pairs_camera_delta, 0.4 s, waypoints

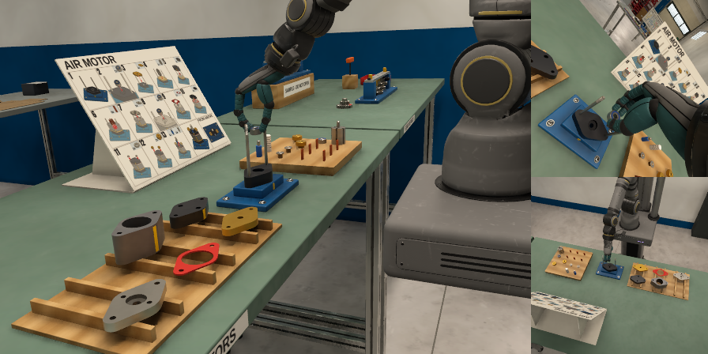R -18 -92 918, 5 96 29, -91 -7 40, 15, tips 12 26 104, 18 53 105, 3 54 105. Base. Camera 306, -5 -96 -29

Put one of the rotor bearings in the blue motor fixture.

position x=+3 y=+60 z=+19 rotation rx=+0.2 ry=+0.4 rz=+0.1 grip=-15 thumb thumb_x=+1 thumb_y=+8 thumb_z=-2 index index_x=+0 index_y=-6 index_z=-2 middle middle_x=+0 middle_y=-3 middle_z=-1 | base forward=+0 left=+0 turn_left=+0.0
